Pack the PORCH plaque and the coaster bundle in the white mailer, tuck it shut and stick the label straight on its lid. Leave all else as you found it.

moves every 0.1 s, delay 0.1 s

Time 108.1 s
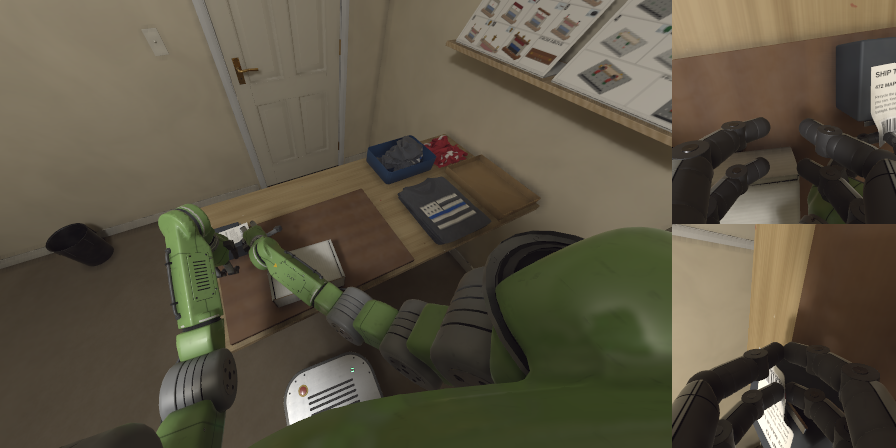C554 R419679371451555568541583463000t519494646i518507646m482506646r482493646e512634283 L417661327496599513473486595022t519519646i518481647m482481647r482519647e444621249

R507470503511496492500
R507466501510497494500
R513462496508499498500
R521461489505501502500
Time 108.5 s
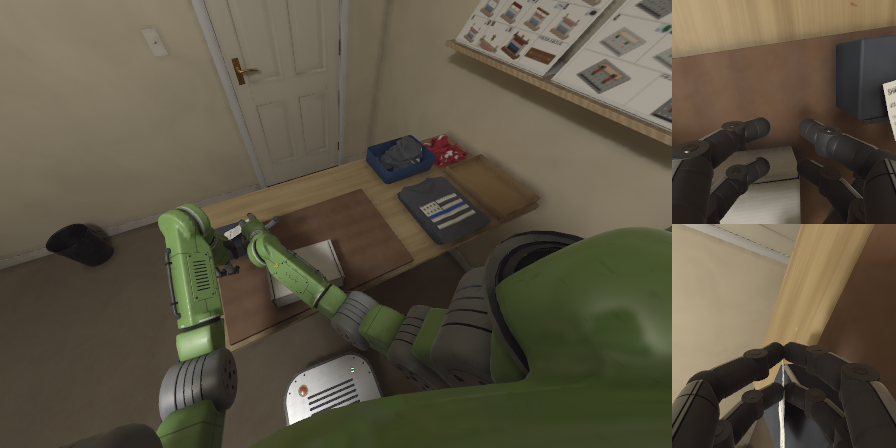C554 R421668372452549573550583477000t519494646i518507646m482506646r482493646e514635281 L417661328496599513473486595022t519519646i518481647m482481647r482519647e443621249

R535472480504504505500
R548485472503506506500
R554495469503506505500
R555499469503506504500
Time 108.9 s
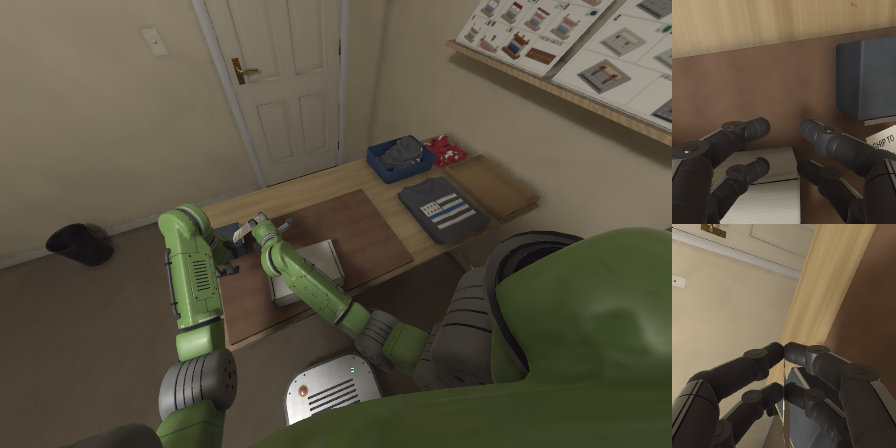C554 R438655363454541578544588480000t519494646i518507646m482506646r482493646e527639271 L417661328497599513473486595022t519519646i518481647m482481647r482519647e443621249

R555502469502506502500
R554503469502506501500 L502500500
R554503468501506501500 L514502501499499500500
R554503468501505501500 L529505503498499499500
